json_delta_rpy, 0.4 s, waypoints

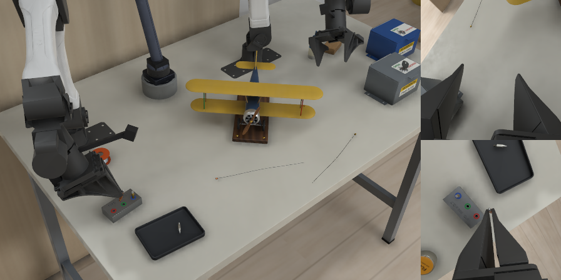R 355 -340 898, 31 23 -92, 91 -36 22, 5. L 307 360 909, 58 -45 -68, -81 -41 -42, 75. Camera 1027 -638 1665, -58 47 -66, 63 78 0

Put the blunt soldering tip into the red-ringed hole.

{"right": {"position": {"x": -24.7, "y": -14.3, "z": -8.6}, "rotation": {"roll": 19.5, "pitch": 0.3, "yaw": -10.6}, "grip": 0.04}}
